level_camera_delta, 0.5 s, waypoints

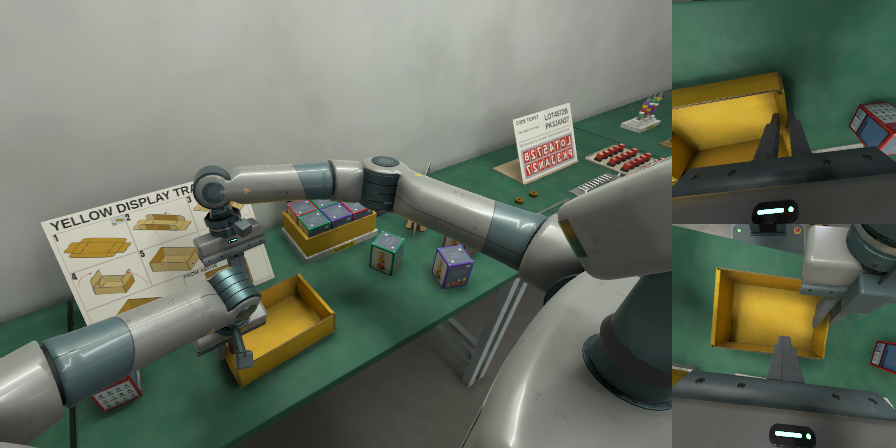R -194 604 521, 14 97 -20, -82 0 -57, 0. L -230 665 429, -27 94 23, -80 -8 -59, 16. Base. Camera 1503, 0 61 79, 100 0 0

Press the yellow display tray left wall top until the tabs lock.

R436507456501500500501 L500500500506504492490 B500500500
